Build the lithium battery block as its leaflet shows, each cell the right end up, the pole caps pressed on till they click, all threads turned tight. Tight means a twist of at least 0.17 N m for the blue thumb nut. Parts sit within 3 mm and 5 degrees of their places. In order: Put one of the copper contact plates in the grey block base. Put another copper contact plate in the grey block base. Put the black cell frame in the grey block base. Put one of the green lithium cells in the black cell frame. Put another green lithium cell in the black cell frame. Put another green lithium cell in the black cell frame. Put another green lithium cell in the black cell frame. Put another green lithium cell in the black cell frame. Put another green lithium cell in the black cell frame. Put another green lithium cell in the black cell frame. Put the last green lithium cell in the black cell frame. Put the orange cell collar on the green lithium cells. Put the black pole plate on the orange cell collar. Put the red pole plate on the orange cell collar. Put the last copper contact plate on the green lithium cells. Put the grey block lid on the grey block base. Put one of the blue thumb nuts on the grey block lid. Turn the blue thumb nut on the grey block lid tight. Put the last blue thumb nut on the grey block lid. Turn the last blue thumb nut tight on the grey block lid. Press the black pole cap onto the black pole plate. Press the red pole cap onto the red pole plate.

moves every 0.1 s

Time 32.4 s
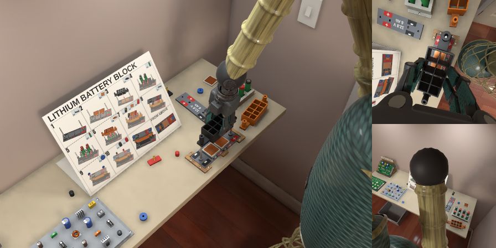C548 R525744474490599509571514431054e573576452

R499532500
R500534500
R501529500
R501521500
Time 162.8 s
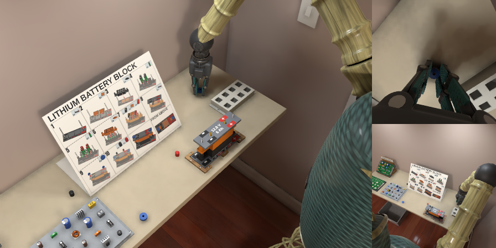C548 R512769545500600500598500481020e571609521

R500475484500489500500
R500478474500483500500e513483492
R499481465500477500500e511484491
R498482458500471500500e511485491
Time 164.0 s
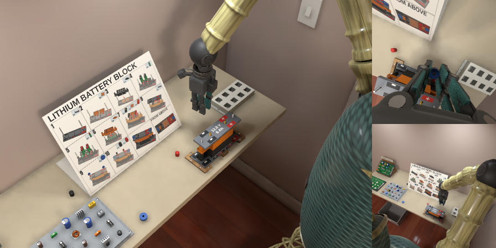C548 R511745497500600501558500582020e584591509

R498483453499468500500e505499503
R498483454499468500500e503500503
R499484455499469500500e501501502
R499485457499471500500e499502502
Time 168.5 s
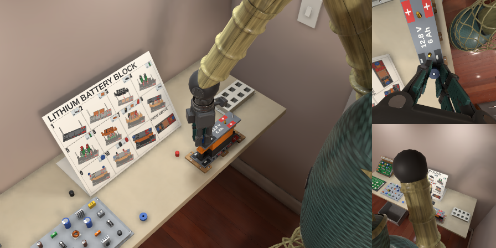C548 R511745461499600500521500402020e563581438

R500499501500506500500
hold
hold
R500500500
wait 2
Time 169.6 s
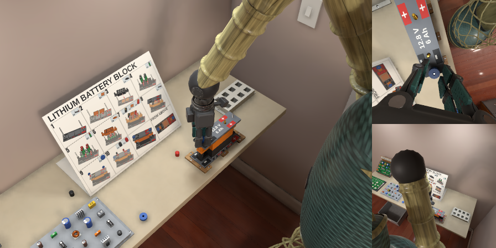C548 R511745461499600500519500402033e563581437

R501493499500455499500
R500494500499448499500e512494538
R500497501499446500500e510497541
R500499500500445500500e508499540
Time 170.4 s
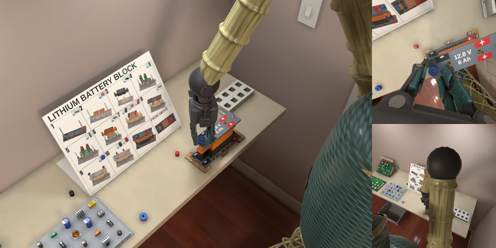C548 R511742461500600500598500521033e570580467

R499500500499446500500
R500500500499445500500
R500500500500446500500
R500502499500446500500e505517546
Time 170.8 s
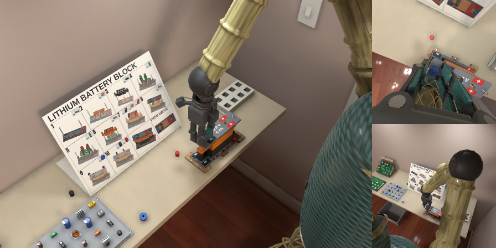C548 R511742461500600500560500580033e573585487

R500504499500450500500
R500505501500460500500
R501505500500474500479e500513521
hold
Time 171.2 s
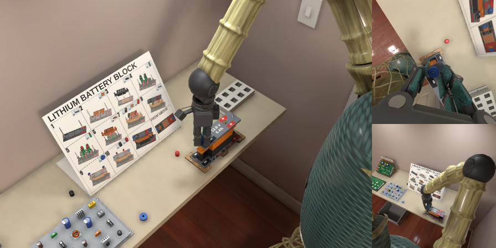C548 R511744461500600500494500600030e573592501

R500500499500507500500
R500500500500529500500
R500500500500545500500e494483463
R500499500500553500500
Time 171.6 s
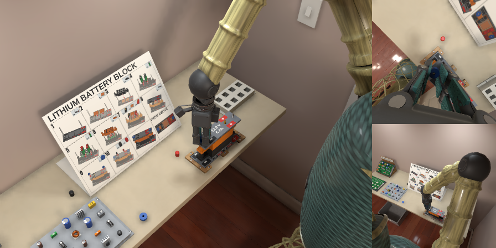C548 R511744461500600500529500596020e572588493

R500499500501554500500e493484455
R500499500501554500500
R500499500500554500500
R500499500501554500500
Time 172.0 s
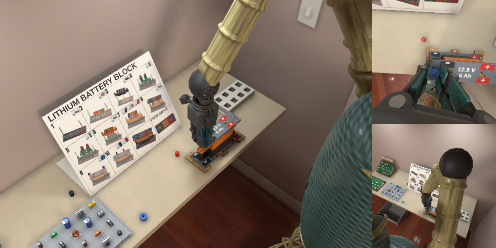C548 R511744461500600500589500545020e569582475

R501499500501554500500
R501499500501554500500e493495462
R500499500501553500500
R500499500500553500500
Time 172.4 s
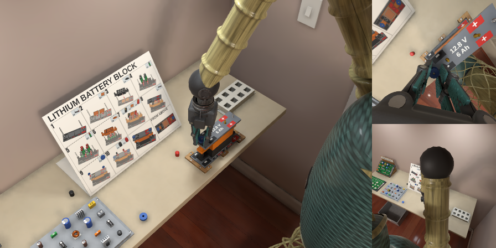C548 R511744461500600500594500467020e566580458

R500499500501553500500
R501499500501553500500
R501499500501553500500e494503463
R500499500501551500500e496503469
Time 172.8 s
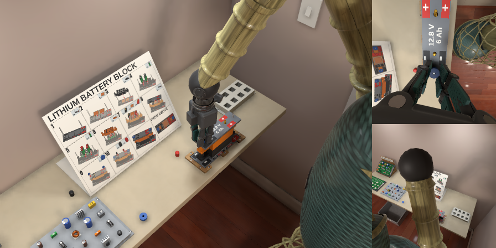C548 R511744461500600500542500409020e564580442

R500499500500547500500e497503478
R500499500500538500500e498501488
R500499500501527500500e500500497
R500499500501514500500
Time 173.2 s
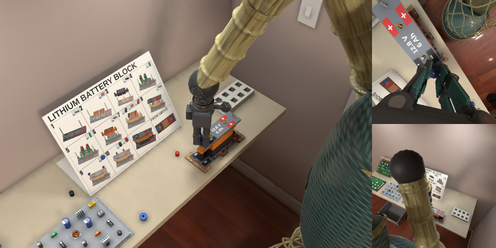C548 R511744461500600500486500401020e563581437

hold
hold
R500499499500499500513
R500499499500494500500
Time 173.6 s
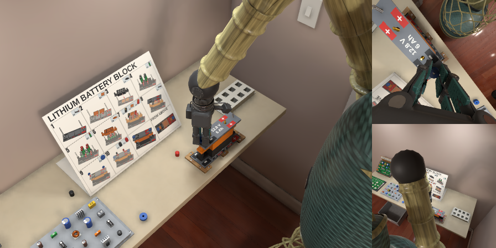C548 R511744461500600500482500402021e563581437

R500496500500477500500
R501495500500458499500e510494527
R501495500500449499500e511495534
R500497500500447500500e510497536
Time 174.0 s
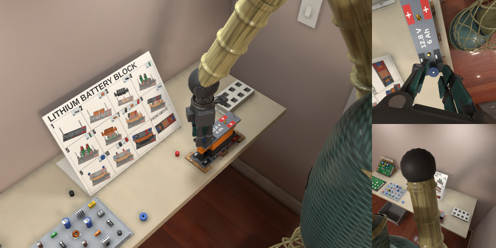C548 R511743461500600500525500403033e566579447

R499498500500446500500
R500499500500446500500
R500499499499446500500e507502541
R501500500499446499500e506505544
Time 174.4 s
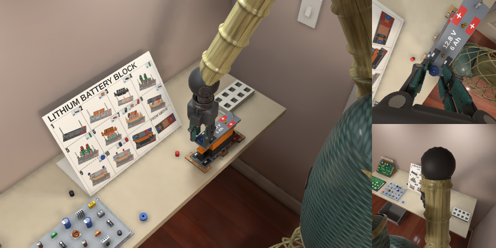C548 R511742461500600500592500460033e569579463

R500501500500446499500
R499500500500447500500e507509543
R500499499500447500500
R500500500499446500500
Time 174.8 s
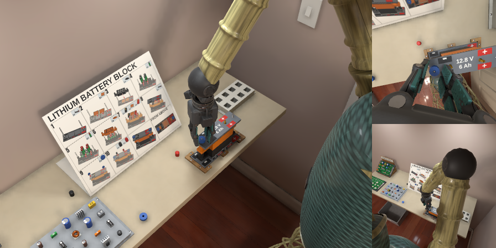C548 R511742461500600500596500529033e572583481

R500501500499446500500e507518548
R500501500500446500500
R500501500500447500500e506522546
R500502499500449500500
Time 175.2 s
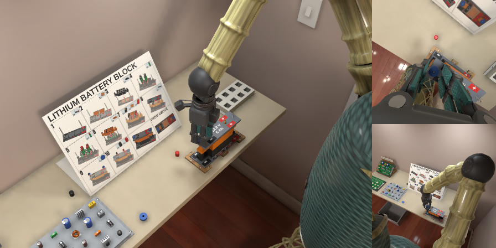C548 R511742461500600500544500590033e574591501

R500505500500458500500e501522534
R500506500500470499479e499518523
R500504499500485499500
R500501499500500500500
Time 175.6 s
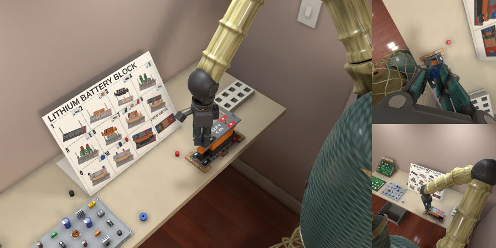C548 R511744461500600500489500599021e574598512

R501500499500522500500
R501500499500542500500e495481468
R501500499501552500500e493477460
R501500499501555500500
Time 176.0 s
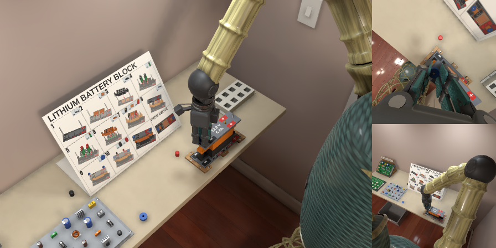C548 R511744461500600500539500592021e573592501

R500500500501555500500e492479453
R500500500501554500500
R500500500501554500500
R500500500501554500500e492487453
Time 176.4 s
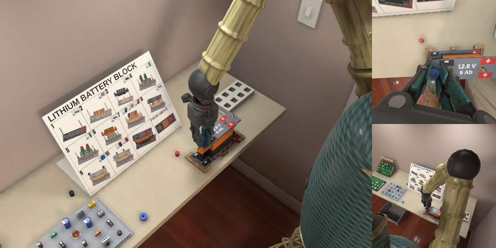C548 R511744461500600499594500535021e570584481

R500500500501554500500
R500500500501554500500e492492457
R500500500501554500500
R500500500501554500500
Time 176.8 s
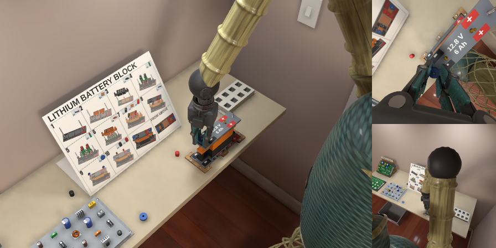C548 R511744461500600499590500456021e567581464

R500500500501553499500e493498460
R500500500501553499500
R500500500501553500500e493500462
R500500500501552500500
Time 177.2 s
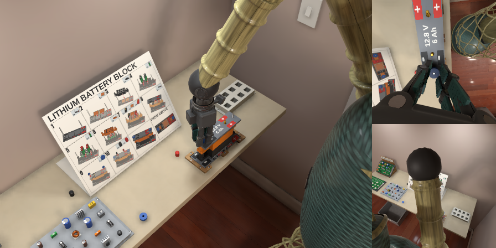C548 R511744461500600500530500405021e565580448

R500500500501542500500
R500500500501529500500
R500500500501516500500
hold
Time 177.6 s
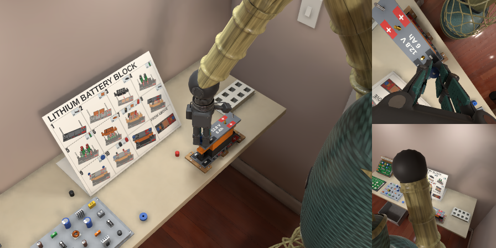C548 R511744460500600500485500401021e563581438

hold
R500500500500498500513
R500499500500494500500
R500497500501477500500e506497514
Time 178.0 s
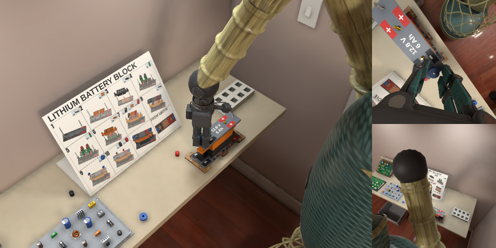C548 R511744461500600500487500401034e563581439

R500494500501458500500
R500494500500449500500
R500496500500447499500e509497538
R500499499500446499500e508500540
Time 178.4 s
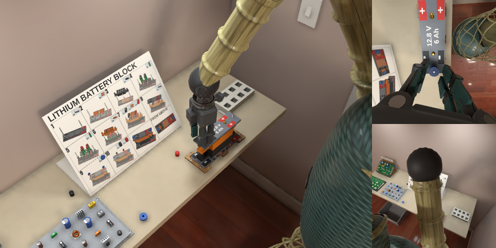C548 R511742461500600500545501411034e567579452

R500500500499446500500
R501500500499446500500
R501499500500446500500
R500500500500446499500e506507541
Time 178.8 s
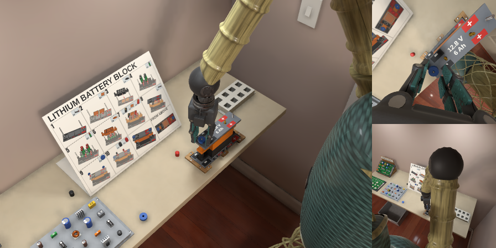C548 R511742461500600500598500481034e570580469

R499500499500446499500
R500501500500446500500e506512546
R500500500499447500500
R500500500499447500500
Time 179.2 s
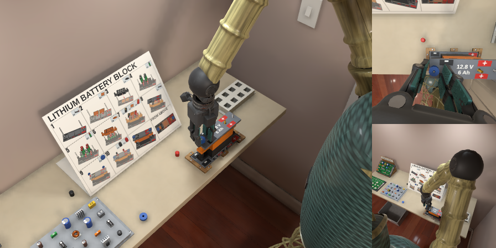C548 R511742461500600500581500558034e573585488

R500500500500446500500e507521546
R500502499500446500500
R500503500500448500500
R500505500500458500500e501522532
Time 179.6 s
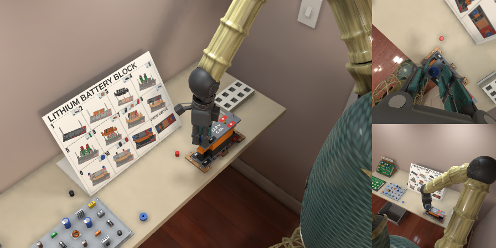C548 R511743461500600500514500599034e575594507

R500506499500470500479
R500504499500485500500
R500501499500500500500
R500500499500522500500
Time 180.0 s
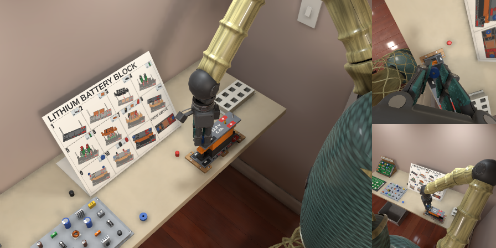C548 R511744461500600500487500599022e574599512

R500500499500542500500e495482470
R500500499500552500500
R500500499500554500500e493478457
R500500500501554500500
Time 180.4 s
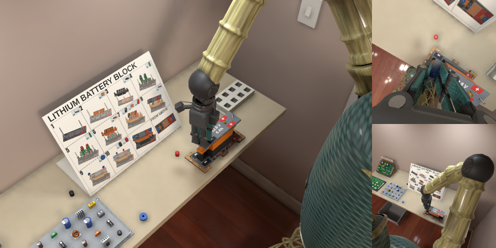C548 R511744461500600500555500583021e572590497

R500500500501554500500e492482454
R500500500501554500500
R500500500500555500500
R500500500501554500500e492489456
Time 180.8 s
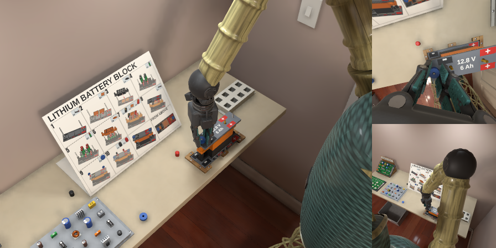C548 R511744461500600500599500517021e569583478

R500500500501554500500
R500500500501554500500
R500500500501554500500
R500500500501553500500e493497462
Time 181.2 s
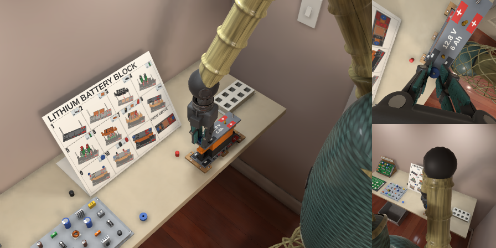C548 R511744461500600500586500448021e567580461

R500500500501554500500
R500500500501554500500
R500500500501552500500e494501462
R500500500501542500500
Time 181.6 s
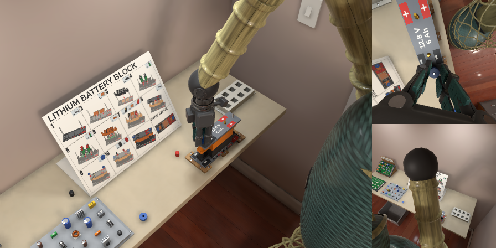C548 R511745461500600500512500401021e564580446

R500500500501530500500
R500500500501516500500
hold
hold
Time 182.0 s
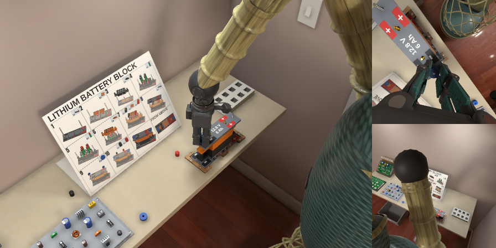C548 R511745460500600500484500401021e563581440

R500500500501498499512
R500499500501494499500
R500496500500477500500
R501494500499458500500e511494531
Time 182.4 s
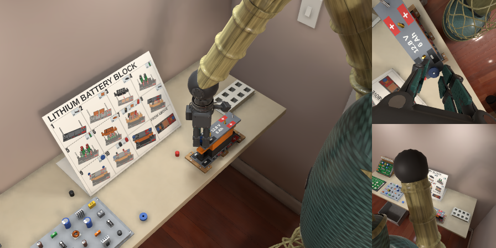C548 R510744460500600500499500400033e564580441

R501495501500448500500e511495538
R500496500500445500500
R499498499500444500500
R500499499500445499500e507503540
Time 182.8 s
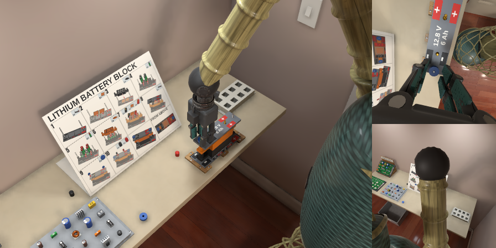C548 R511742461500600500572501430033e568579457

R501500500500446499500
R500500500499446500500
R500500500499445500500e507509544
R500500499500445500500
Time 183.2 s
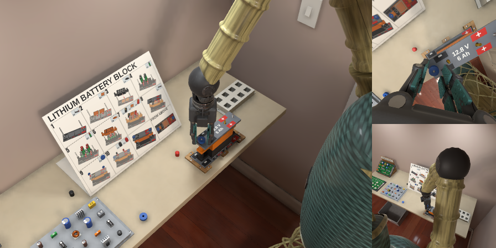C548 R511742461500600500600500495033e571581475

R500500500500446500500e507514547
R500500500500445499500
R500500500500445499500
R500501500500446500500e507522547
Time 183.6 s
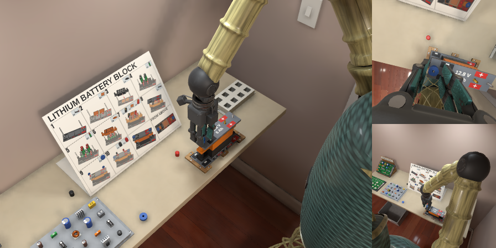C548 R511742461500600501563499577033e573588495

R500502499499446500500
R500503500499447500500
R500505500500457500500e501522531
R500506499500469500479
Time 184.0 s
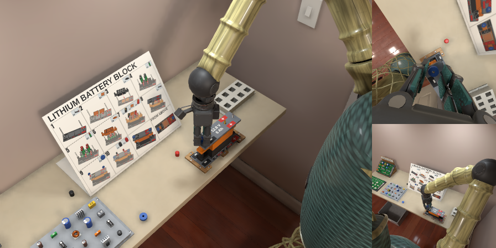C548 R511743461500600500494500600033e575599513

R500504499500484500500
R500501500500500500500
R501501499500523500500
R501501499500543500500e494480469
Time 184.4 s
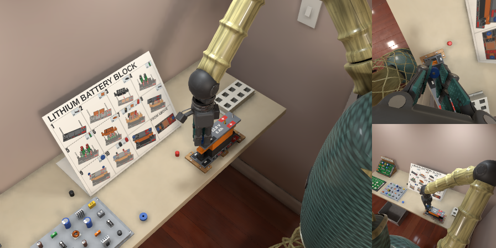C548 R511744461500600500493500600020e574599513

R501501499501553499491
R501501500501555499500e492477457
R501500500501555500500
R501500500501556500500e492479452
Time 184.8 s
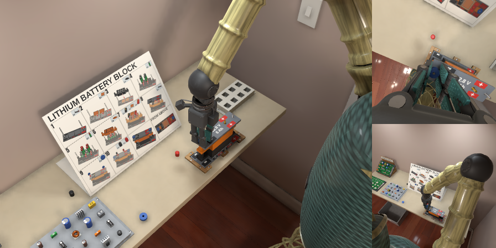C548 R511744461500600499566501575020e572589496

R500500500501556500500
R500500500501555500500
R500500500501555499500e491488453
R500500500501555499500
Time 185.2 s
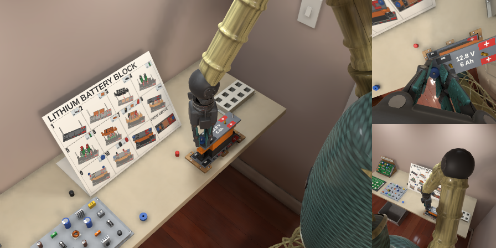C548 R511744461500600499599501514020e569583477

R500500500501555500500e492492456
R500500500501554500500
R500500500501554499500e492496458
R500500500501554499500
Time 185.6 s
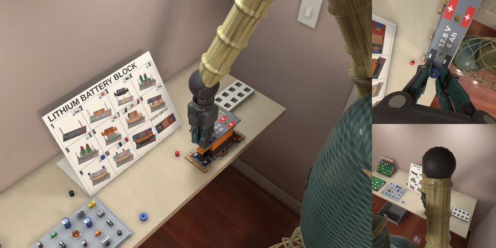C548 R511745461500600499571500429020e566580460

R500500500502554500500e493499459
R500500500502552500500
R500500500501542500500
R500500500501530500500
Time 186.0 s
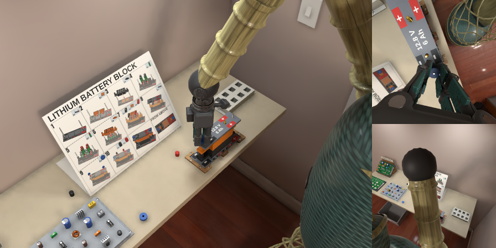C548 R511745460500600500510500401020e564580445

R500500500501516500500
hold
hold
R500500500501499500513
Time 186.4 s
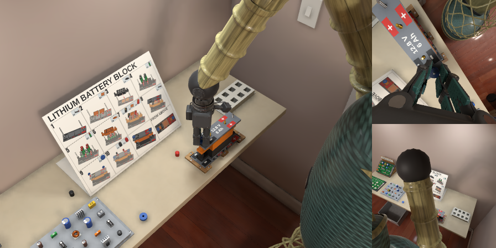C548 R511745460500600500490500401020e563581442

R500499500501494500500
R500497500500476500500
R500494500500458500500e510495529
R501494501500448500500e512496535
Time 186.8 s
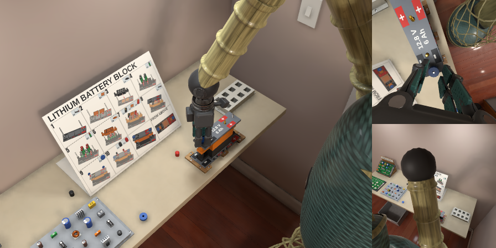C548 R511744460500600500514500401033e566579448

R501495500500445500500e511498537
R500498499500445499500e508501539
R499499499500445499500
R500501501500445500500
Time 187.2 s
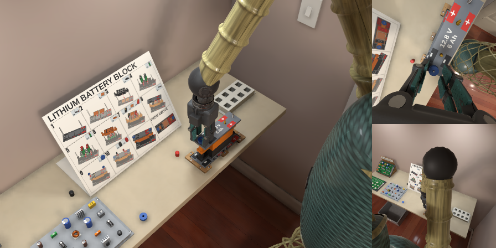C548 R511742460500600500587500451033e569580464

R500500501499445500500e507508544
R500500499499445500500e508510548
R500500500500445500500e507513547
R500500500500445500500
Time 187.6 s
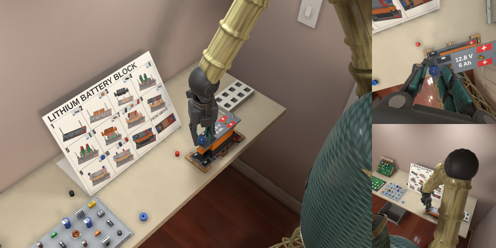C548 R511742461500600500595500532033e572584483

R500500499500445499500e507518547
R500500499500446499500
R500501500500446500500e507524547
R500502500499445500500
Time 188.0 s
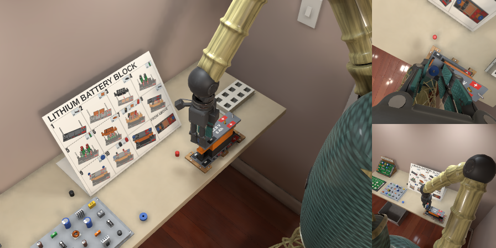C548 R511742461500600501541499591033e575592503

R500504500499447500500
R500505500500457500500e500522529
R500506499500469500479e497517520
R500504499500484500500e497510510
